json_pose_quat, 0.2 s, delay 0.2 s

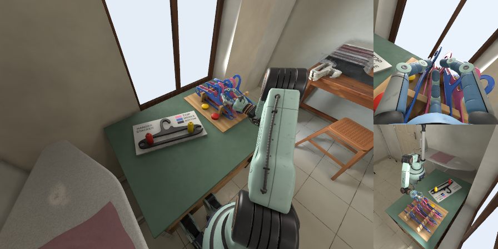R 445 -436 166, 99 9 9, 9 -100 1, 20, tips 0 -18 147, 16 9 146, -16 9 146. Base. Camera 40 163 668, 52 -40 -75, -61 -80 0
{"arm": {"position": [0.445, -0.436, 0.166], "rotation": [0.028, -0.675, -0.034, -0.736], "gripper": 0.020, "thumb": [0.000, -0.018, 0.147], "index": [0.016, 0.009, 0.146], "middle": [-0.016, 0.009, 0.146]}, "base": [0.000, 0.000, 0.000]}

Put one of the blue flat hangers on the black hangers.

{"arm": {"position": [0.447, -0.436, 0.164], "rotation": [0.028, -0.675, -0.033, -0.736], "index": [0.015, 0.009, 0.147], "middle": [-0.015, 0.009, 0.146]}}
